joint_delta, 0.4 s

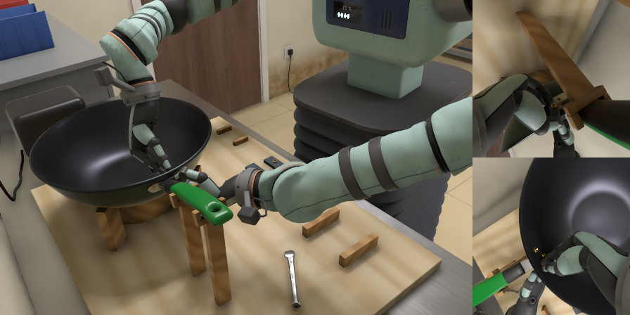R joints 72 37 -56 77 107 -83 153, 576 -20 1017, 1 88 -47, 26 -45 -85, 0, tips 10 36 104, 18 40 105, 4 43 106. L joints 73 44 -94 85 -106 -23 27, 577 -1 1006, 49 -75 44, -9 46 88, 6, tips 14 -26 91, 15 -53 92, 5 -36 62. Torso joints 301. Base. Camera 831 484 1397, -52 -65 -56, -75 66 -7

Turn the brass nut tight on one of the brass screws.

R500499500499500500500500t503503500i500499500m500498500 L498498501498500500498494t500497500i500506500m500500500 B500500500
